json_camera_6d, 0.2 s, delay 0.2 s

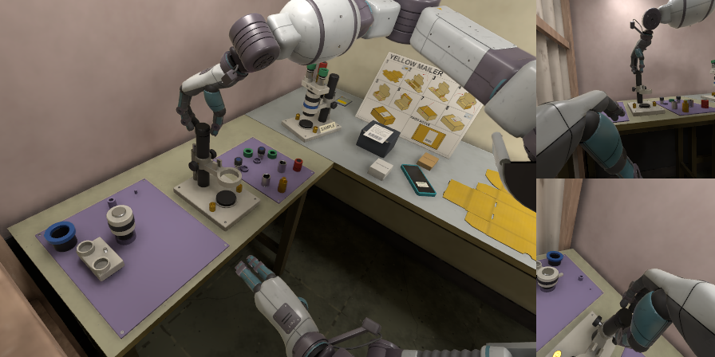R -165 -134 765, -11 74 66, -91 -35 24, 40, tips 20 27 153, 34 87 154, 9 88 154. L 9 235 660, -15 10 98, 71 70 4, 119, tips 21 14 152, 30 -130 154, 6 -130 154. Base. Camera 636, 13 -75 -65
{"right": {"position": [-0.165, -0.134, 0.765], "rotation": [-0.407, 0.572, -0.712, -0.907, -0.348, 0.239], "gripper": 0.040, "thumb": [0.020, 0.027, 0.153], "index": [0.034, 0.087, 0.154], "middle": [0.009, 0.088, 0.154]}, "left": {"position": [0.009, 0.235, 0.660], "rotation": [0.686, -0.707, 0.172, 0.713, 0.700, 0.037], "gripper": 0.119, "thumb": [0.021, 0.014, 0.152], "index": [0.030, -0.130, 0.154], "middle": [0.006, -0.130, 0.154]}, "base": [0.000, 0.000, 0.000]}

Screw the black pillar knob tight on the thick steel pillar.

{"right": {"position": [-0.165, -0.135, 0.766], "rotation": [0.180, 0.661, -0.729, -0.977, 0.031, -0.213], "gripper": 0.041, "thumb": [0.021, 0.027, 0.153], "index": [0.034, 0.088, 0.154], "middle": [0.009, 0.088, 0.154]}, "left": {"position": [0.009, 0.235, 0.660], "rotation": [0.686, -0.707, 0.174, 0.713, 0.700, 0.038], "gripper": 0.119, "thumb": [0.021, 0.013, 0.152], "index": [0.030, -0.130, 0.154], "middle": [0.006, -0.130, 0.154]}, "base": [0.000, 0.000, 0.000]}
